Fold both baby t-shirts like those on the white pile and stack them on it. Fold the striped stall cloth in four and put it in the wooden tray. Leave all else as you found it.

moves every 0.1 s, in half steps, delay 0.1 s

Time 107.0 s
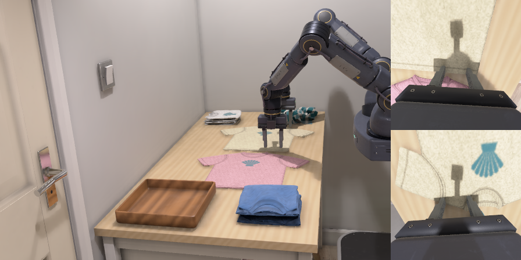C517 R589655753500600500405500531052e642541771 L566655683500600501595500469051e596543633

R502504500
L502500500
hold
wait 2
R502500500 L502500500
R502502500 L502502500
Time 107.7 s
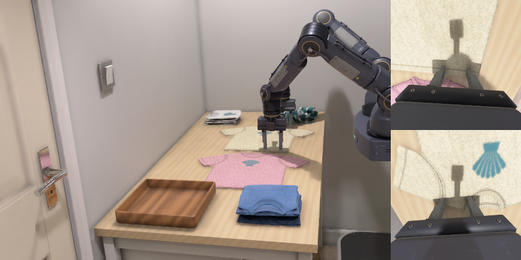C517 R589656753500600499405500531052e641542772 L565656684500600501595501469051e595544634

R502504500 L500504500
R500504498 L500504498
R500504498500500500497 L502506498500500500497
R502504500 L502506500500500500509
R502506500 L502506500
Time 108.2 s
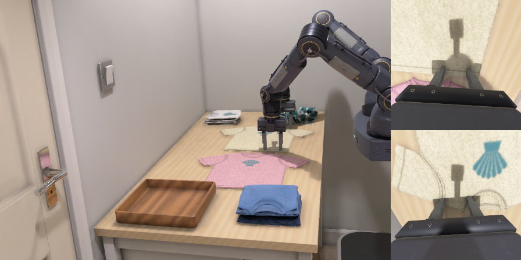C517 R589657753500600499405501531052e640542772 L565657684500600501595501469051e595545634

hold
hold
R504504500500500500500
hold
hold
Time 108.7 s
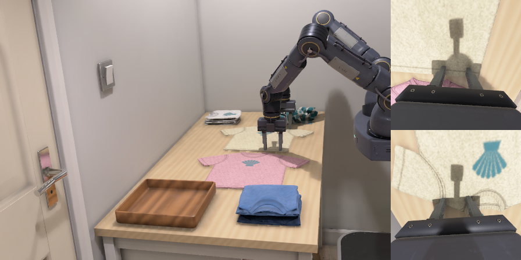C517 R589657753499600499405500531049e640542772 L565657684500600500595500469050e595545634

hold
hold
R502504498500500498493 L502504498500500500492
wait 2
R504504500
hold
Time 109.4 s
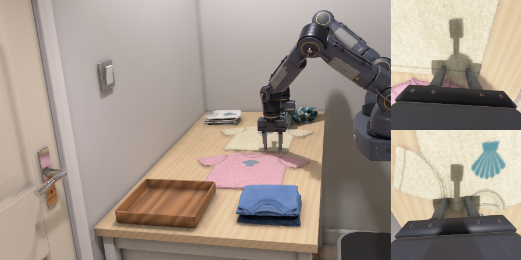C517 R589657753500600500405500531043e640542772 L565657684500600500595500469043e595545634

hold
R504504500500500500494 L502504498500500500495
hold
hold
hold
R504504500500500498494 L502504498500500500493
